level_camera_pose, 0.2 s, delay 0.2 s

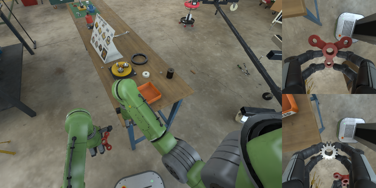R -61 614 296, 0 100 0, 30 0 -95, 24, tips 19 -20 145, 18 20 146, -18 23 146, -18 -23 146. L -209 647 183, 0 100 0, 33 0 -94, 27, tips 18 23 130, 18 -20 130, -18 -17 130, -18 18 130. Base. Head -13 53. Camera 756, 0 80 61, 100 0 0
R485654324500600500530500405024t500500500i500500500m500500500r500500500 L448662296500600500533500406027t500500500i500500500m500500500r500500500 B500500500 E500500

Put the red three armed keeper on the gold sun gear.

R485653324500600500530500405010t499522490i502469486m502464482r501538480 L448662296500600500533500406012t500494497i500512493m500506498r500492497 B539611420
